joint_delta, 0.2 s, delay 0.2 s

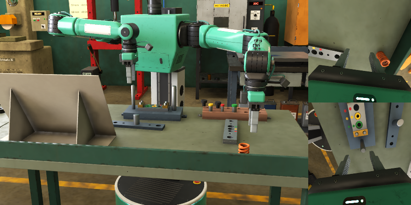R joints 100 11 -94 105 -82 85 -11, 462 71 164, 1 1 -100, 96 26 1, 54. L joints 87 56 -89 49 90 -87 -82, 680 640 94, 0 0 -100, 97 26 0, 55. Torso joints 633. Base. Camera 1781 804 474, -87 -41 -27, -42 91 -2

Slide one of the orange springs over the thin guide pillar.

R483639482584473496446500 L499500500499500501499500 B500500500
